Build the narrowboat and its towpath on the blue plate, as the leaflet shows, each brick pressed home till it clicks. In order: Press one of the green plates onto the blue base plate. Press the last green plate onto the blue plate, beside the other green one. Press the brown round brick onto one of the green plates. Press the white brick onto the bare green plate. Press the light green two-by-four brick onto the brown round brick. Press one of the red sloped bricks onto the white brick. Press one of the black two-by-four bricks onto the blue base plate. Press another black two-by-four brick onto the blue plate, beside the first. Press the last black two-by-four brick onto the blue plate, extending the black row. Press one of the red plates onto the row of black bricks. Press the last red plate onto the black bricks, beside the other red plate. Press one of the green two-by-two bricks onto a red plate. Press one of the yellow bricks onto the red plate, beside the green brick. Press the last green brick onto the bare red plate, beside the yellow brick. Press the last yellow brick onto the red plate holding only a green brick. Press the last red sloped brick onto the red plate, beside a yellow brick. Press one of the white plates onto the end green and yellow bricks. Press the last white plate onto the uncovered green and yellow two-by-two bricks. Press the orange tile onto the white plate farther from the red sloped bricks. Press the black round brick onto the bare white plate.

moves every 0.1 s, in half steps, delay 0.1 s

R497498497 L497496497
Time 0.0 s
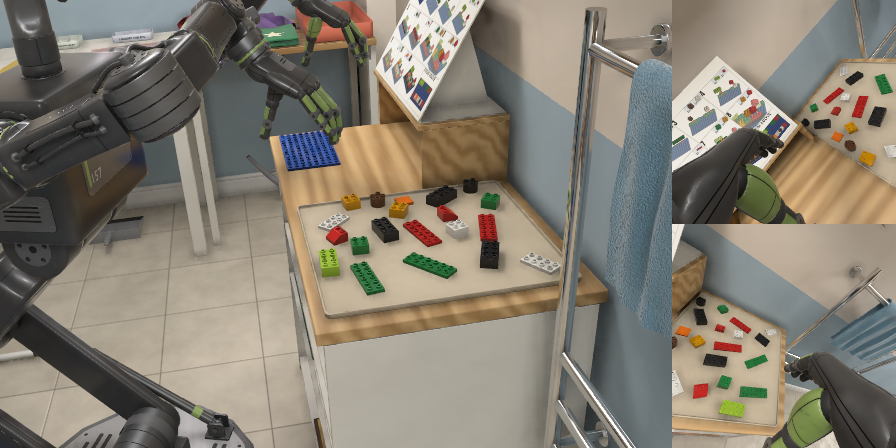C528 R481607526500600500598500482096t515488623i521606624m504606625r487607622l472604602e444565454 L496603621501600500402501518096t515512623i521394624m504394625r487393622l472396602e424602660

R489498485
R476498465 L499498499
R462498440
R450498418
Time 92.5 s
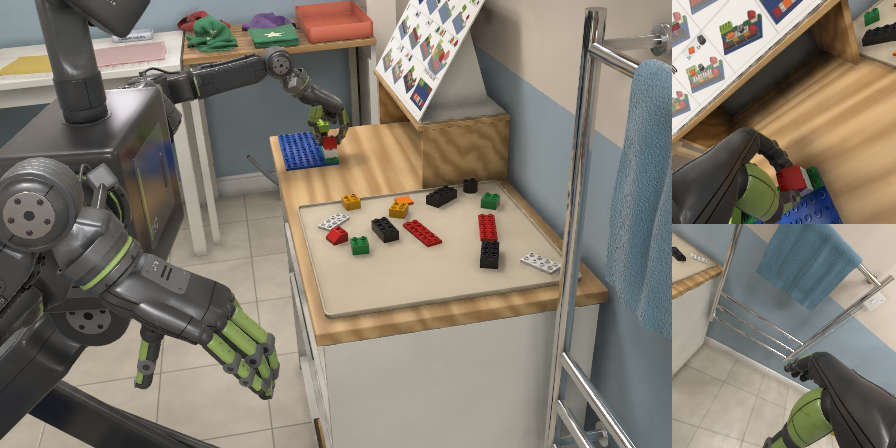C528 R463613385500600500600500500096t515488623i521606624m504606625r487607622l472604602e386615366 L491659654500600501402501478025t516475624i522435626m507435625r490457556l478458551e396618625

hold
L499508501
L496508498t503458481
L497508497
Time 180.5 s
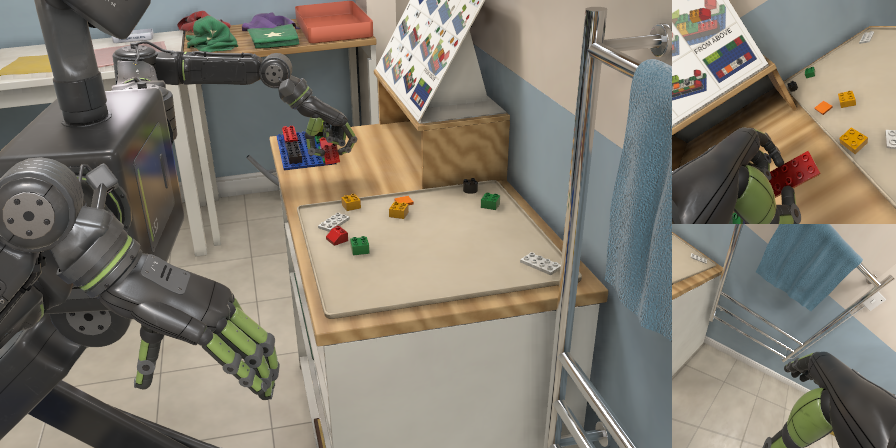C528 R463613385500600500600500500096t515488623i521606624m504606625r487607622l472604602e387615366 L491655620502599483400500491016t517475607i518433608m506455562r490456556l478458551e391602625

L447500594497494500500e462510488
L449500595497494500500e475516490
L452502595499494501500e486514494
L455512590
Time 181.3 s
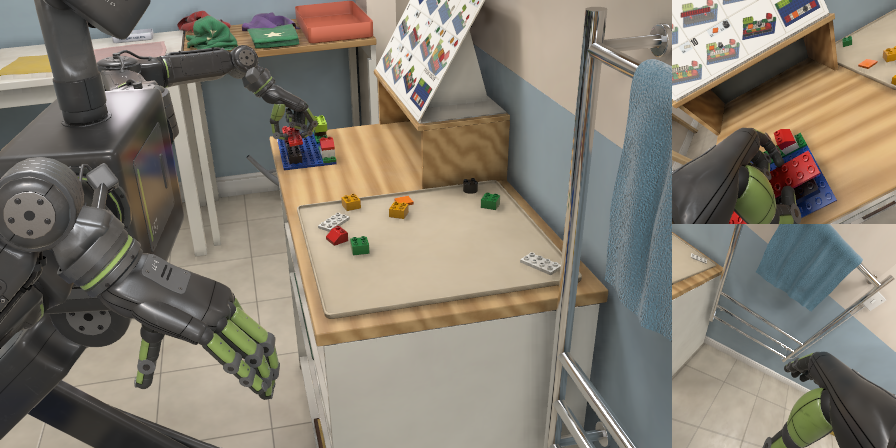C528 R463613385500600500600500500096t515488623i521606624m504606625r487607622l472604602e387615366 L470660657503598480401500485016t517475607i518433608m506455562r490456556l478458551e383607622

L501506501
hold
hold
hold
hold
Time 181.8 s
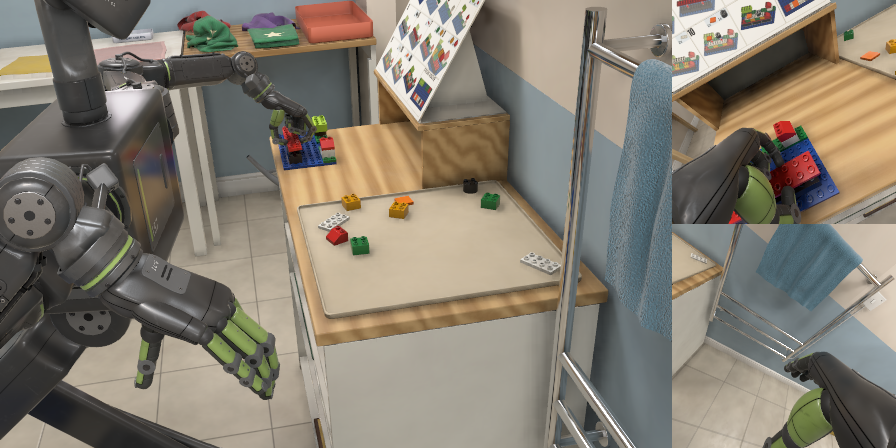C528 R463613385500600500600500500096t515488623i521606624m504606625r487607622l472604602e387615366 L469663658503598480401500484016t517475607i518433608m506455562r490456556l478458551e384607623

L504498496
hold
hold
hold
L500506503507500510500
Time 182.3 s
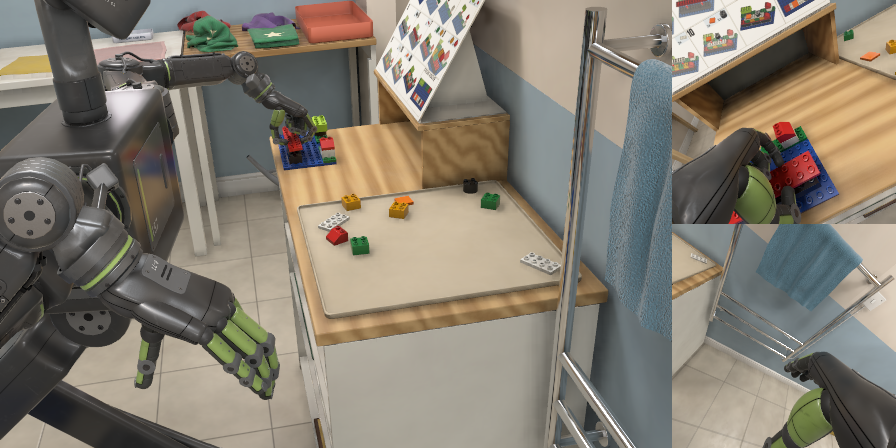C528 R463613385500600500600500500096t515488623i521606624m504606625r487607622l472604602e387615366 L470663657503598480401500484016t517475607i518433608m506455562r490456556l478458551e384607623

L497514508510498520500
L500514508508500515500
L504508504503500506500
L506504503501500501500
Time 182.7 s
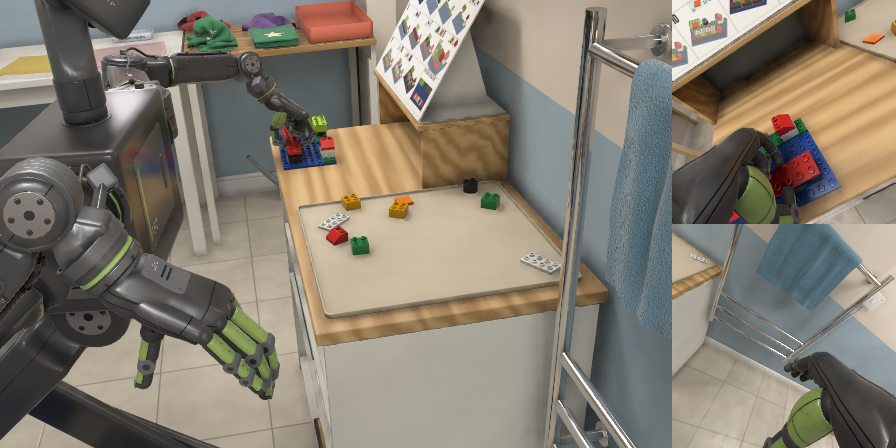C528 R463613385500600500600500500096t515488623i521606624m504606625r487607622l472604602e387615366 L469665659494599485402492484016t517475607i518433608m506455562r490456556l478458551e386605624

hold
L499500499
L493500498
L494502500
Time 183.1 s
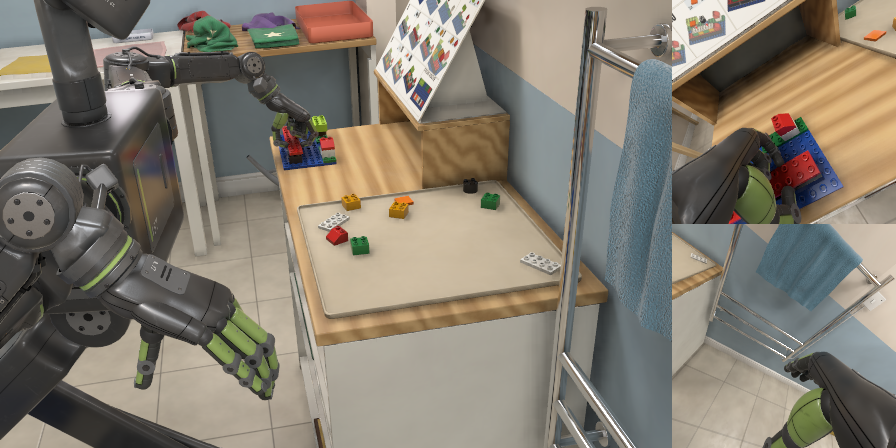C528 R463613385500600500600500500096t515488623i521606624m504606625r487607622l472604602e387615366 L469666659494599485402491484016t517475607i518433608m506455562r490456556l478458551e386605624

L501500501
L507500502
L510500502
L506502500
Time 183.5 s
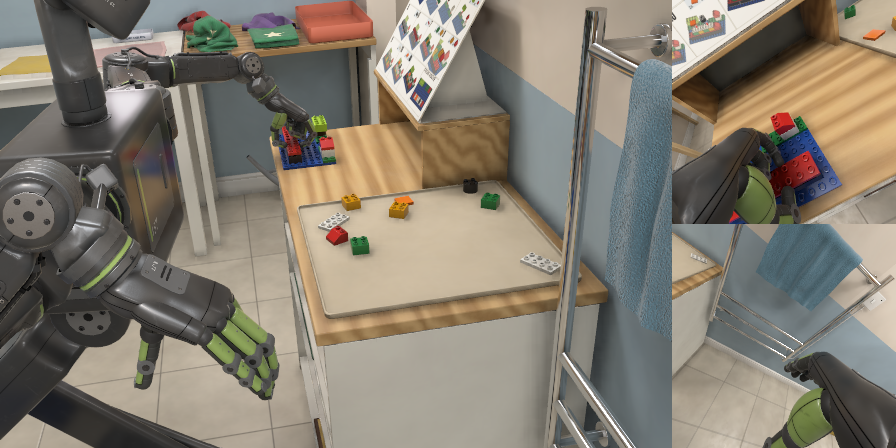C528 R463613385500600500600500500096t515488623i521606624m504606625r487607622l472604602e387615366 L469666659494599485402491484016t517475607i518433608m506455562r490456556l478458551e387605624

L501502499
L499502499
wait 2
L499500499t500498499i500503499
L500498497t501500500i500501500
L501494499t500502500i500498500
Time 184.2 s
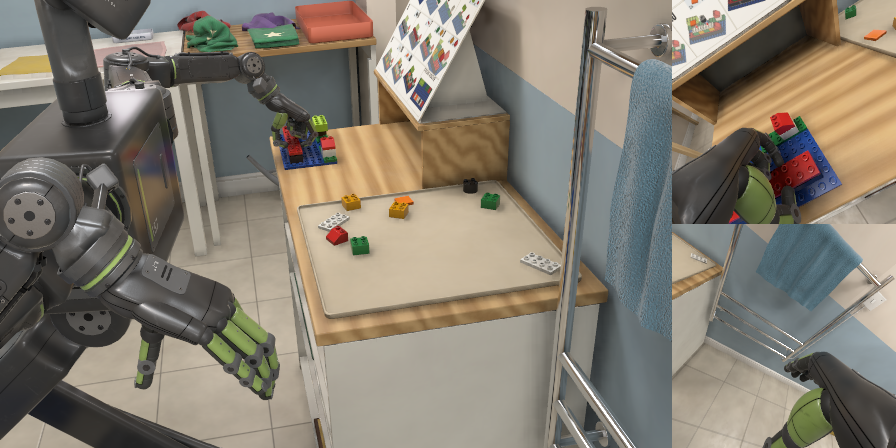C528 R463613385500600500600500500096t515488623i521606624m504606625r487607622l472604602e387615366 L469666659494599485402491484016t517475607i518433608m506455562r490456556l478458551e387605624

L501490499t500505500i500496500
L501482499t499504500i500496500
L501478499t499501500i499497500m500501505r500501502l500501501
Lm500501506r500502506l501503503
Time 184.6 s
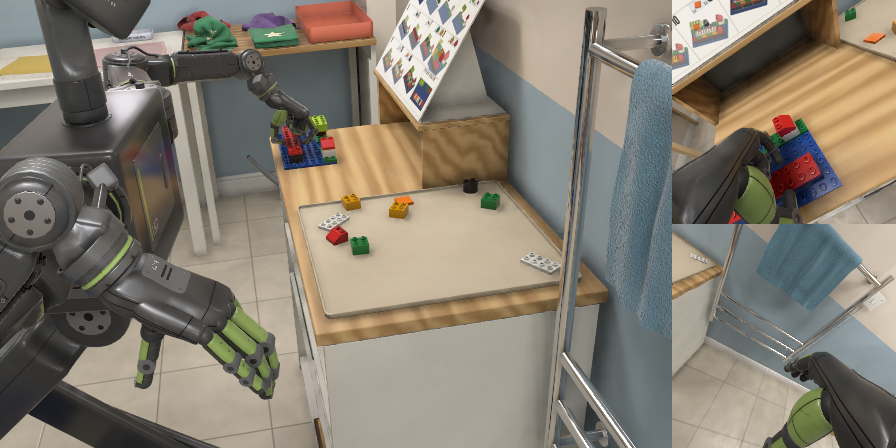C528 R463613385500600500600500500096t515488623i521606624m504606625r487607622l472604602e387615366 L469663659494599485402491484023t517480607i518429608m506455563r490457556l478458551e386604624

L501494499t500499499m500500506r500501504l501503505
Lm500500506r500502506l501501506
Lm500501505
Lt501494500i501506500m500501504r500501505l500500504
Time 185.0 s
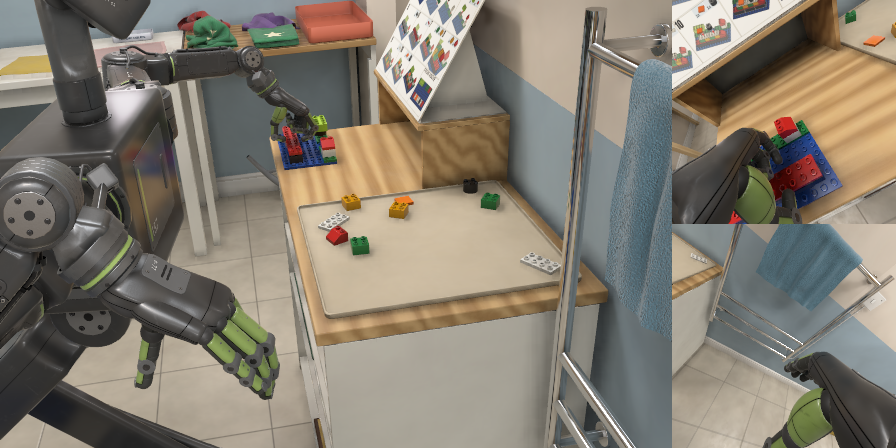C528 R463613385500600500600500500096t515488623i521606624m504606625r487607622l472604602e387615366 L469662659494599485402491484021t517479606i517428608m506456571r490459563l479461557e386604624

L503500500504500499500t501488500i502512500
L503500500507502496500i501512500
L500500500509502495500t500493500i500506500
L500500500512502495500t500496500i500504500
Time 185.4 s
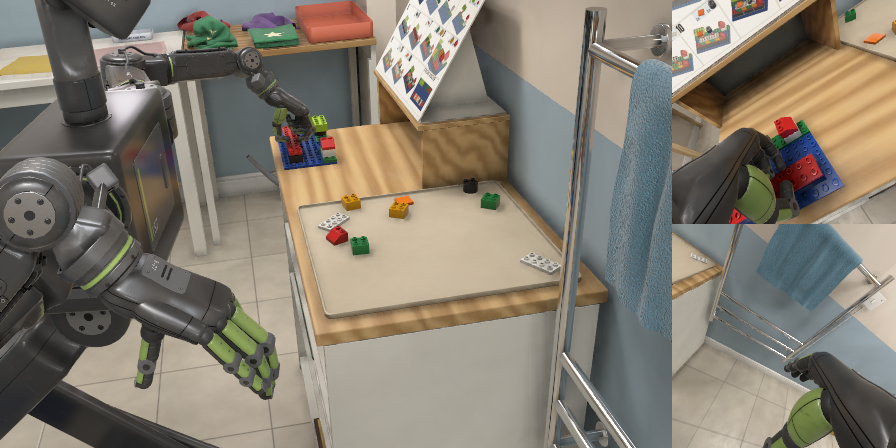C528 R463613385500600500600500500096t515488623i521606624m504606625r487607622l472604602e387615366 L469662660496599490401494484003t518467607i518440608m506457574r490460566l478461560e385604623

L503500500512502495500t500496500
L503500500510502496500t500501498i501507497m500500499r500500499l501500499
L503500500510502496500t500502500i500501500m500500501r500500499l501500500
L501500499509502495500t500497498i501505498m500500499l500500499
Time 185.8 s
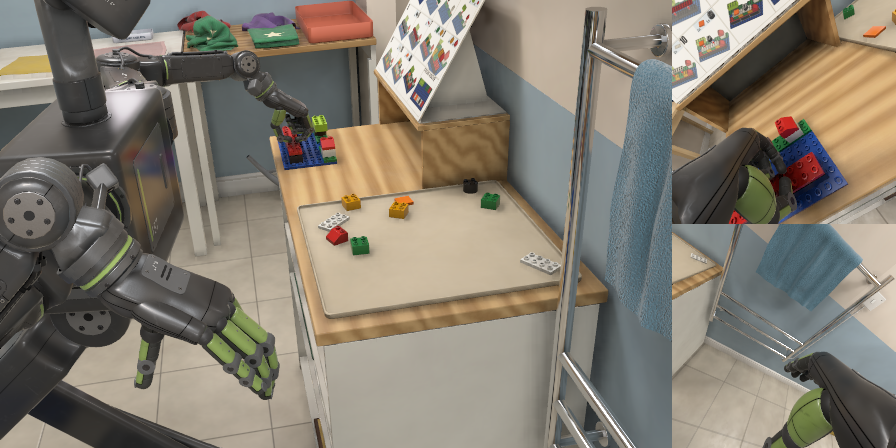C528 R463613385500600500600500500096t515488623i521606624m504606625r487607622l472604602e387615366 L469663660499600497401498485000t518465606i519445607m507457573r490460566l479461559e383604622

L500504500t501488494i502510494m500500497r500500497l500500498
L500510500t500498501i500498501m500500501r500500501l500500501
L500518500501500501500l500500501
L499524499r500500502
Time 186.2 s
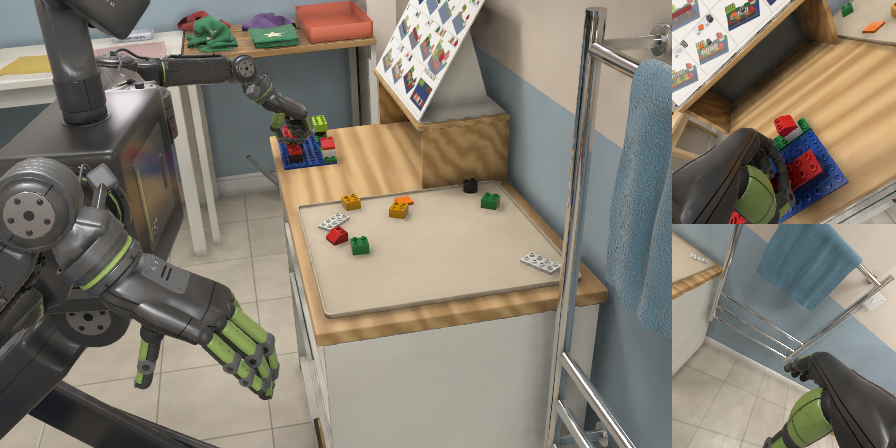C528 R463613385500600500600500500096t515488623i521606624m504606625r487607622l472604602e387615366 L469664661501600500401501486000t518461605i520448606m507457573r490460565l479461559e381605622

L496536498t500503502i499495503
L494546500i498494504
L492550500t500505504i498494504
L492550500i498495505
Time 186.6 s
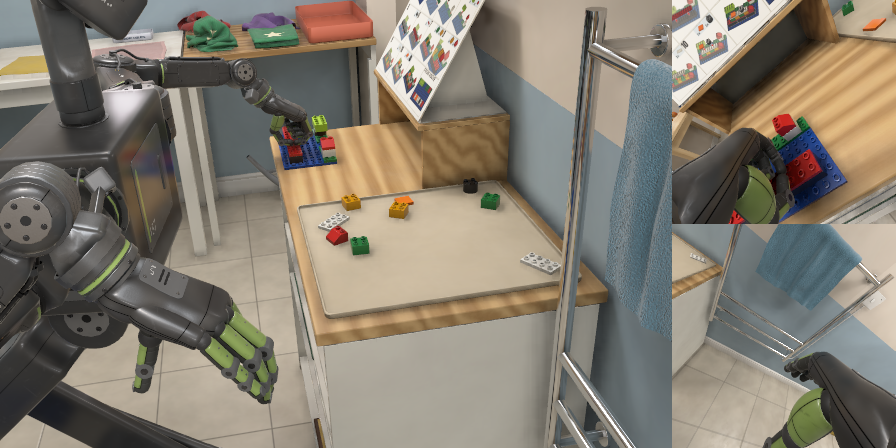C528 R463613384500600500600500500096t515488623i521606624m504606625r487607622l472604602e387615366 L469665660503600501401503485000t517461603i520447603m507457575r490460566l478461560e381605622

L492550500t501500502i500499503m500500498r500500499l501500499
L492546500t501495500i500504501m500500497r500500497l501500497
L496524501t502490497i501508499m500500497e494504497
L499498501t502488496i501511498m500500497r500500497l501500497e496502498
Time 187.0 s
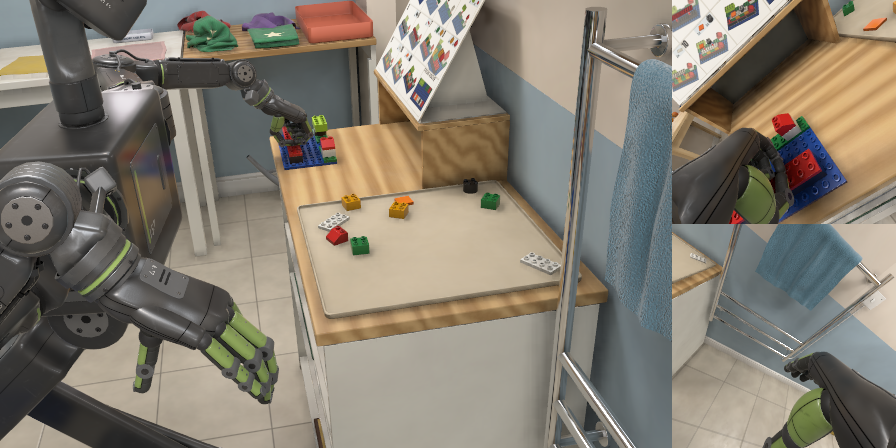C528 R463613384500600500600500500096t515488623i521606624m504606625r487607622l472604602e387615365 L469666660503600501401503485000t518459601i520447601m507457572r490460564l479461558e381605622

L500484500m500500497r500500497
L500476500t500505504i499495505m499500503r500500502l500500503
L500478497i498495503r500499504
L500490497
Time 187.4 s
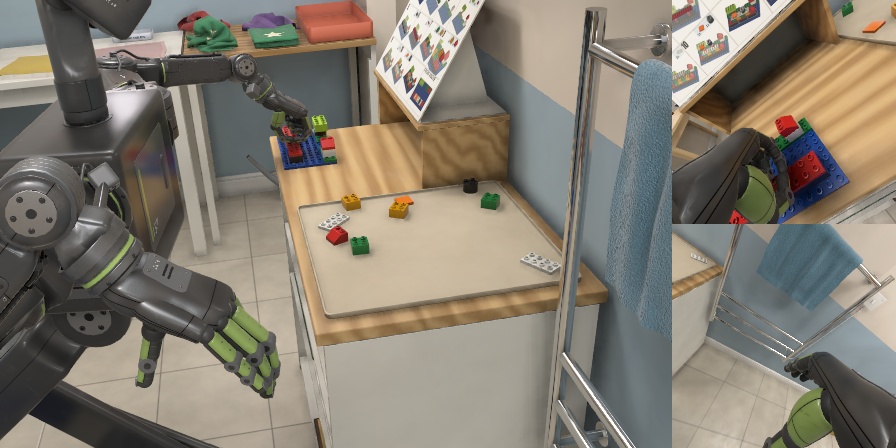C528 R463613385500600499600500500096t515488623i521606624m504606625r487607622l472604602e387615366 L469663661500600500401500486000t518460605i520446607m506457572r490460564l479461558e381605621

Lr500500502
hold
L501496499t500508500i499492500
L501486499t498518500i497481500
L501474499
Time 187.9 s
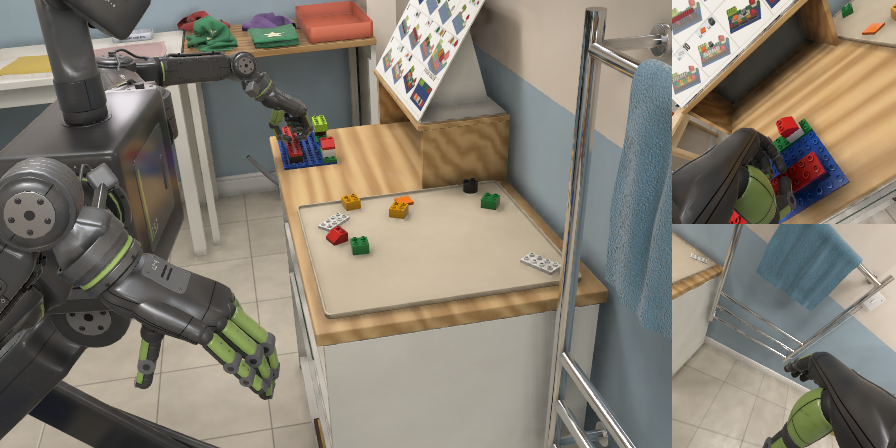C528 R463613385500600500600500500096t515488623i521606624m504606625r487607622l472604602e387615366 L469662661500600500401500486001t518465607i519441608m506457574r490460566l479461559e381605621

L501464499t499511500
L501458499t500504500
L503460500
L503468500
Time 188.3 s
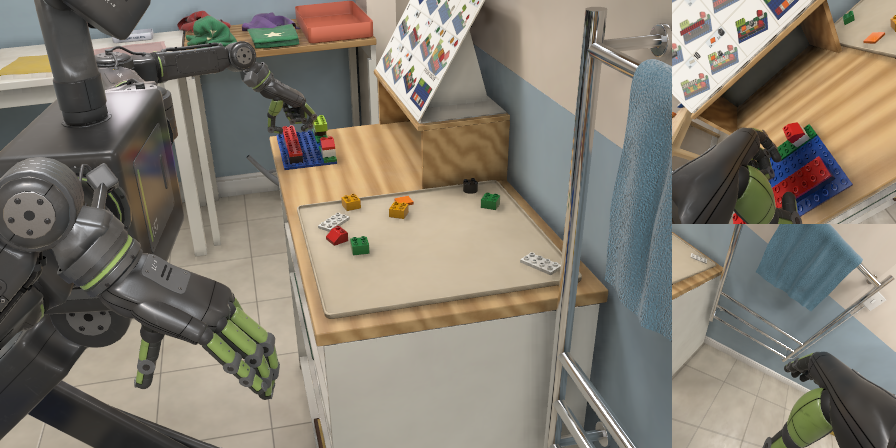C528 R463613385500600500600500500096t515488623i521606624m504606625r487607622l472604602e387615366 L469655660500600501401500486026t516482607i516424608m506457574r490460566l479461559e380604621

hold
L501496499
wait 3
Lt501503505i500495507m500500507
Lt502511514i502485515m499495525
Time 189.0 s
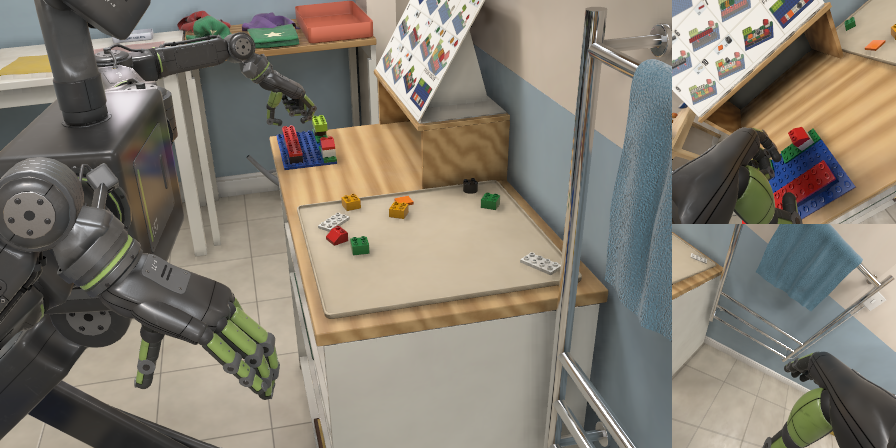C528 R463613385500600500600500500096t515488623i521606624m504606625r487607622l472604602e387615366 L469651661500600500401500486027t516482607i516424608m506457574r490460566l479461559e380603621

Lt501521516i503476515m499470544
Lt497525509i507478507m502448540
Lt499517503i504491502m504448523
Lt499508500i503497500m500466505
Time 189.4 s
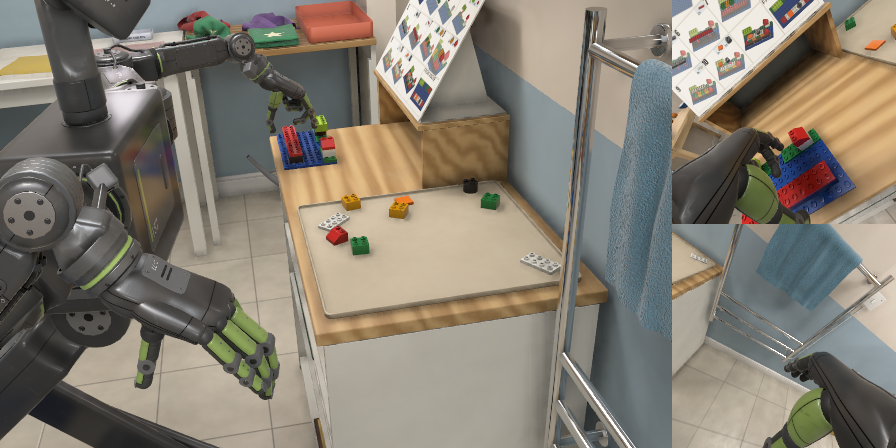C528 R463613385500600500600500500096t515488623i521606624m504606625r487607622l472604602e387615366 L469651661500600500401500486075t517503624i520397625m506429620r490460566l479461559e380603621

Lt499503500m499484500
hold
hold
L503474497t500492501i500511501m500509500
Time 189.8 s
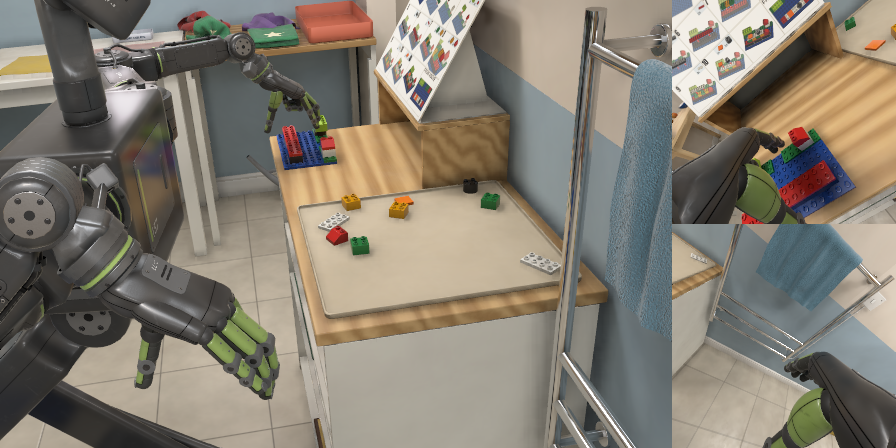C528 R463613385500600500600500500096t515488623i521606624m504606625r487607622l472604602e387615366 L469651661500600500401500486096t515512623i523394624m506394626r490460566l479461559e380603621

L508452490t500489501i500515501m500512500
L524450462t500485501i500513501m500511500
L544462433t500487500i501511500m500511500
L555478415t500488500i500511500m500512500e514496506
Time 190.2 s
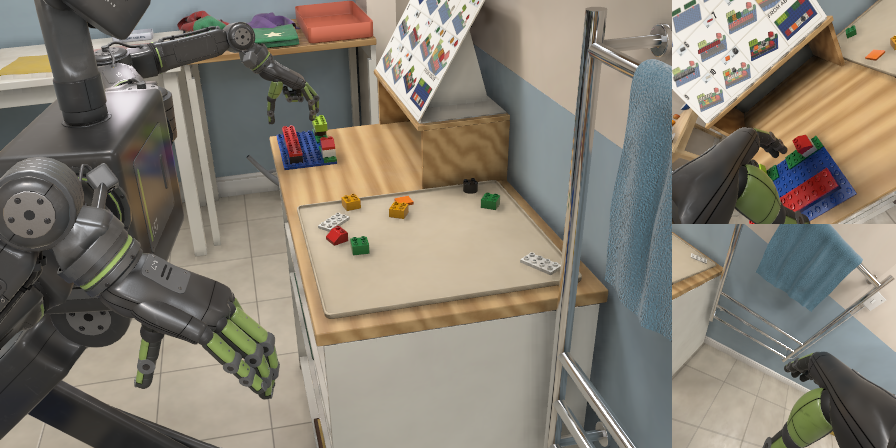C528 R463613385500600500600500500096t515488623i521606624m504606625r487607622l472604602e387615366 L471644657500600500401500486078t515500624i523409626m506405626r490460566l479461559e381601621

L558490409500502500500t500488500i500510500m500512500
L557496408t500495500i500504500m500506500
L553500406t500497500i500504500m500505500
L548500405t500502500i500501500m500501500
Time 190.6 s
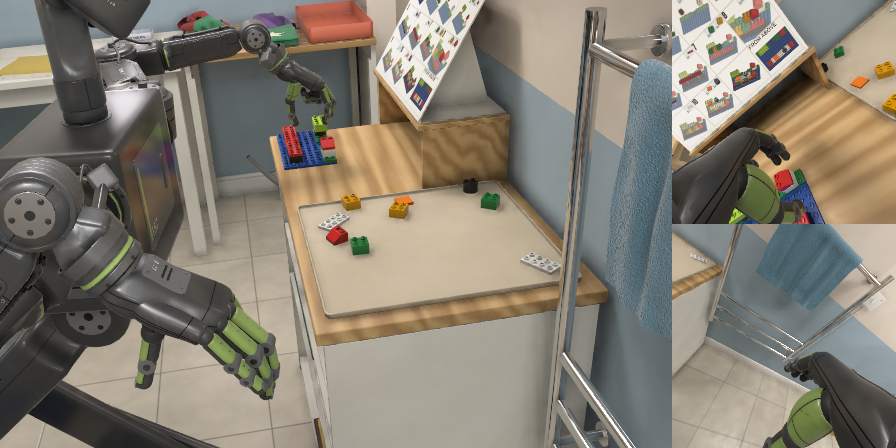C528 R463613385500600500600500500096t515488623i521606624m504606625r487607622l472604602e387615366 L482641639500600501401500487052t515486624i524420626m506419626r490460566l479461559e385600623

L547498400499502501500t500490499i500506499m500506499r500500499l500500499
L544500400t500497500i500501500m500502500l500500501
L540500399t501487498i500507499m500507498r500500498l500500499e549512515
L535500398t500503500i500498500m500499500r499500500l500500501
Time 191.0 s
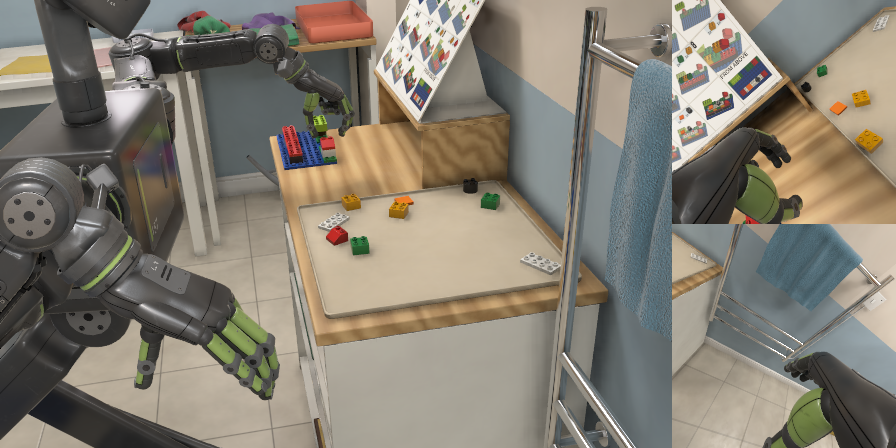C528 R463613385500600500600500500096t515488623i521606624m504606625r487607622l472604602e387615366 L492641618500600501401500487042t515481624i524425625m506423625r490460566l479461559e394599626

L532498398500502500500r500500501
L529498395t499506501r500500501
L526500395500502500500
L521500395
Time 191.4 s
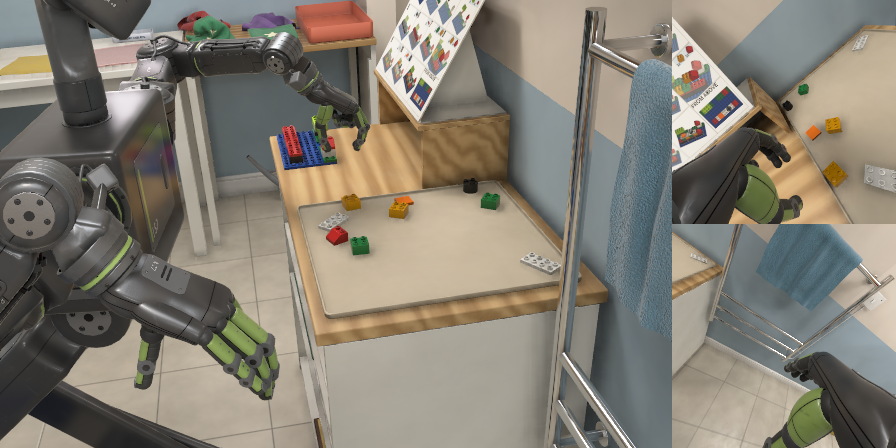C528 R463613385500600500600500500096t515488623i521606624m504606625r487607622l472604602e387615366 L499641596500600501401500488045t515483624i524423625m506423625r490460566l479461560e408601628

L518500395499502501500
L514500393
L509500394500502500500
L506500394e612510469
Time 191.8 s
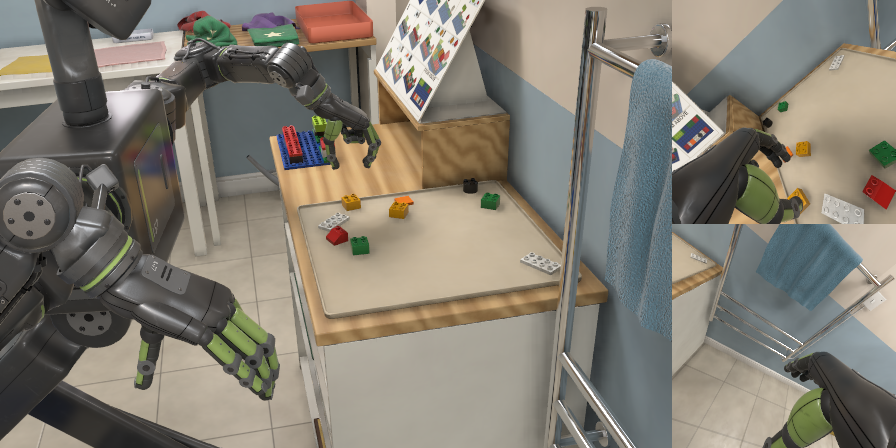C528 R463613385500600500600500500096t515488623i521606624m504606625r487607622l472604602e387615366 L502641573500600500401500489046t515484624i524423625m506422625r490460566l479461560e428604628

L504502394e615506457
L499516398e609508450
L497536408501502501500
L499560433
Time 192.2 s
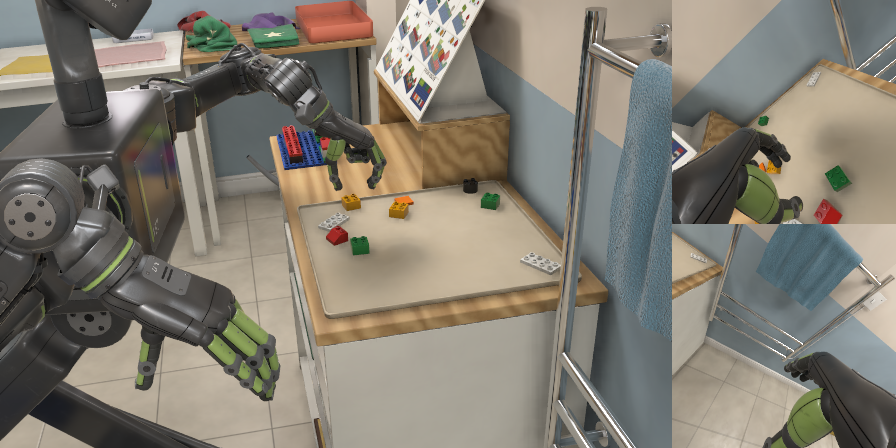C528 R463613384500600500600500500096t515488623i521606624m504606625r487607622l472604602e387615366 L503642550500600500401500490046t515484624i524423625m506422625r490460566l479461560e452606619

L499580460
L499572484
L499552499
L500526503
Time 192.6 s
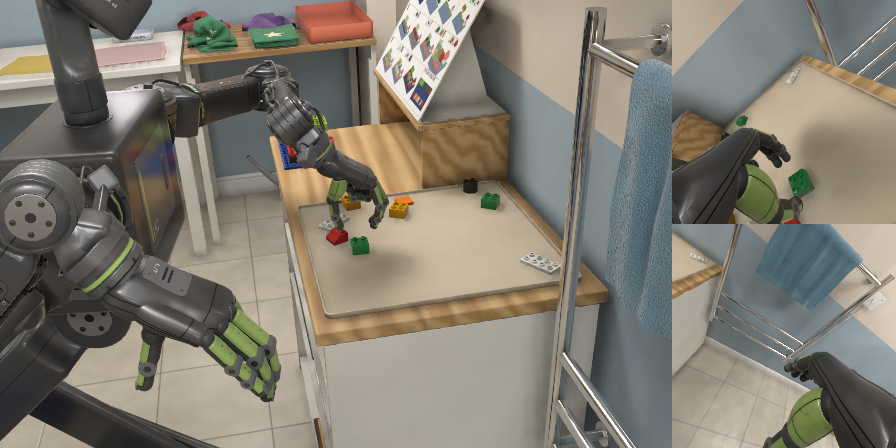C528 R463613384500600500600500500096t515488623i521606624m504606625r487607622l472604602e387615366 L503657539500600500400500490046t515484624i524423625m506422625r490460566l479461560e461614612

hold
hold
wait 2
L500500503
L498500504
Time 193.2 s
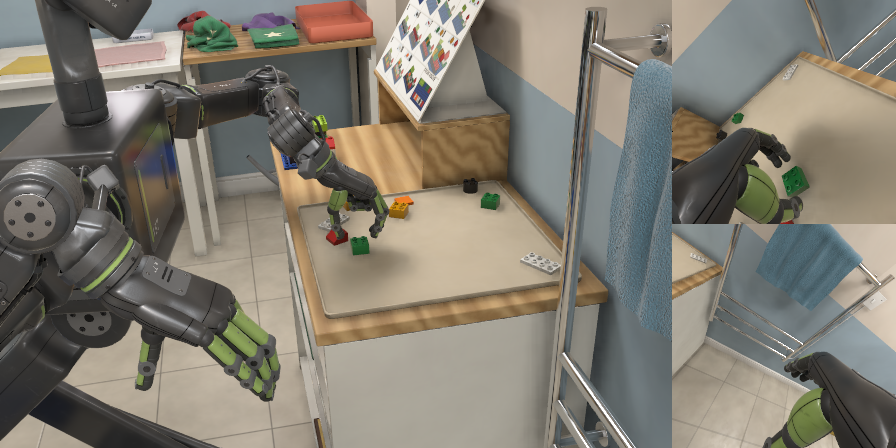C528 R463613384500600500600500500096t515488623i521606624m504606625r487607622l472604602e387615366 L503660539500600500400500490046t515484624i524423625m506422625r490460566l479461560e461616613

hold
hold
L501500501
hold
L503510503t500494500i500505500m500505500
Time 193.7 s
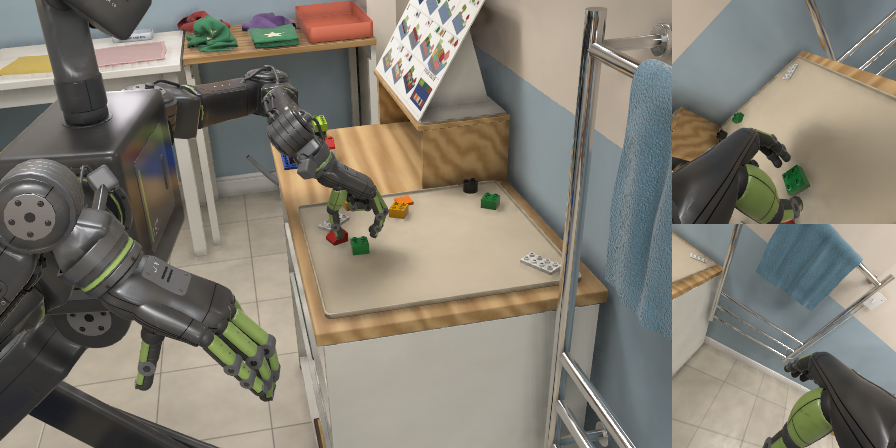C528 R463613384500600500600500500096t515488623i521606624m504606625r487607622l472604602e387615366 L503660540500600500400500490046t515484624i524423625m506422625r490460566l479461560e460616613

L507526505500498500500
L508532506t500494500i500505500m500505500
L506522503t500495500i500504500m500505500
L501512501t500496500i500504500m500505500
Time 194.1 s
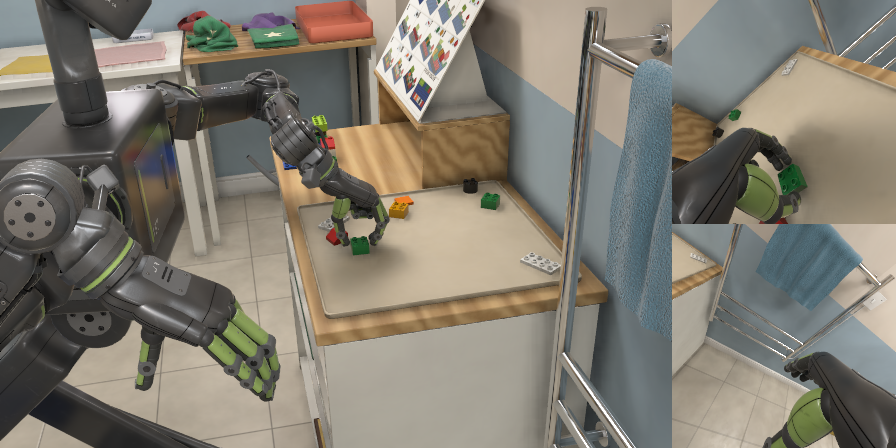C528 R463613384500600500600500500096t515488623i521606624m504606625r487607622l472604602e387615366 L504666540500600500401500490032t515476625i524429625m506429625r490460566l479461560e460618613

Lt500496500i500504500m500505500
Lt500500499i500504500m500499500
Lt501492498i500503499m500504499l500500499
Lt502475492i499510497m500511496r500500497l501500497
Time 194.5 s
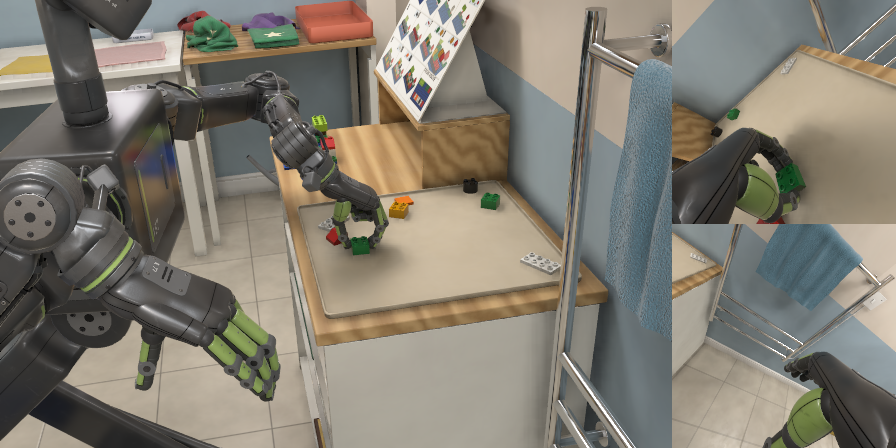C528 R463613384500600500600500500096t515488623i521606624m504606625r487607622l472604602e387615366 L504666540500600500401500490030t515476624i524432625m506431625r490460566l479461560e460618613

Lt504461484i498518494m500518492
Lt505460481i497520493m499520491r500500497l501499497
Lt505460482i497521493m499521491r500500497l501500497
Lr500500497l500500498
